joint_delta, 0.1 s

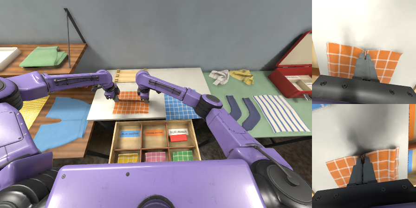R joints 67 3 103 69 -79 -113 13, 520 52 149, 0 0 -100, -100 6 0, 7. L joints 111 42 44 93 -55 -69 -35, 533 259 149, 0 0 -100, 100 -6 0, 3. Torso joints 790. Base. Camera 120 -2 749, 53 -2 -85, -3 -100 0

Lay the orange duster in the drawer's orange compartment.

R518522509554546453547498 L550520494547517471529501 B500500500
